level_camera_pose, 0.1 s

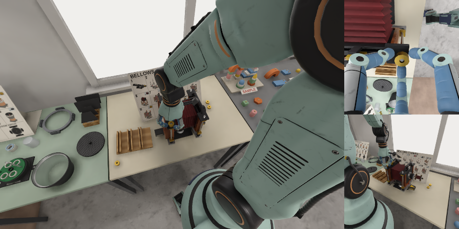R -4 515 307, -1 100 1, -22 1 -98, 29, tips 0 -23 147, 20 11 147, -19 11 147. Base. Camera 771, 0 83 56, 100 0 0
R499629327499600501478501402029t500500500i500500500m500500500 B500500500

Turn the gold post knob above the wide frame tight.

R499629327499600501478501402023t500505500i495498500m504498500
